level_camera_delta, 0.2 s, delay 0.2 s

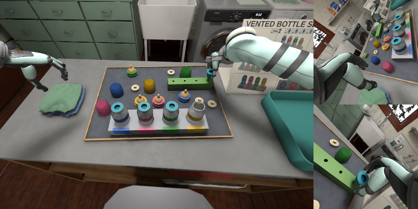R 231 387 457, 0 100 0, 7 0 100, 54, tips 12 6 105, 18 73 105, 3 73 106. L -303 278 286, 0 100 0, -63 0 -78, 46, tips 12 -10 105, 18 -68 105, 3 -69 105. Base. Head 3 45. Camera 493, -1 81 59, 100 1 0

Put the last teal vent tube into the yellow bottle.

R500502500500500500489t500508500i500492500m500492500 L500500500t500501500i500500500m500499500 B500500500
